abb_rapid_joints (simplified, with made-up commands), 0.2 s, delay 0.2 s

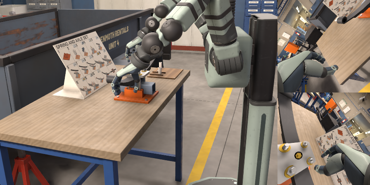R joints 149 35 48 125 51 1 -15, 477 -151 976, 3 0 -100, 99 16 3, 17, tips 13 19 104, 13 60 105, 5 37 62, -8 34 55. L joints 168 10 -44 116 -36 -22 -37, 433 381 998, 0 -1 -100, -97 25 0, 40, tips 37 -22 103, 17 -75 105, 6 -75 107, -11 -74 102. Torso joints 634. Base. Camera 278 1467 1388, 10 -94 -34, -99 -10 -3
T_ROB_R: MoveAbsJ [149.4,35.5,47.7,124.7,50.7,1.2,-14.9], v10, fine, tool0;
T_ROB_R: g_MoveTo 17.2;
T_ROB_R: Set_thumb [12.6,18.6,104.4];
T_ROB_R: Set_index [12.9,60.1,105.1];
T_ROB_R: Set_middle [5.1,36.7,62.0];
T_ROB_R: Set_ring [-8.4,34.1,55.2];
T_ROB_L: MoveAbsJ [167.6,9.8,-44.2,116.4,-36.2,-22.0,-37.4], v10, fine, tool0;
T_ROB_L: g_MoveTo 40.1;
T_ROB_L: Set_thumb [36.6,-22.0,103.0];
T_ROB_L: Set_index [16.6,-74.8,105.2];
T_ROB_L: Set_middle [5.7,-74.5,106.8];
T_ROB_L: Set_ring [-11.3,-74.1,102.5];
Set_torso [633.7];
Set_base [0.0,0.0,0.0];

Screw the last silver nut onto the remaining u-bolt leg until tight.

T_ROB_R: MoveAbsJ [154.9,50.3,40.2,123.0,54.4,0.3,-28.1], v300, fine, tool0;
T_ROB_R: g_MoveTo 16.8;
T_ROB_R: Set_thumb [12.5,18.8,104.4];
T_ROB_R: Set_index [12.8,60.2,105.4];
T_ROB_R: Set_middle [5.1,36.9,62.4];
T_ROB_R: Set_ring [-8.4,34.1,54.9];
T_ROB_L: MoveAbsJ [167.5,9.9,-44.2,116.5,-36.2,-21.8,-37.5], v10, fine, tool0;
T_ROB_L: g_MoveTo 39.9;
T_ROB_L: Set_thumb [36.7,-21.9,102.9];
T_ROB_L: Set_index [16.2,-74.0,105.1];
T_ROB_L: Set_middle [6.0,-73.6,106.6];
T_ROB_L: Set_ring [-11.2,-74.7,102.5];
Set_torso [635.0];
Set_base [0.0,-0.1,0.0];
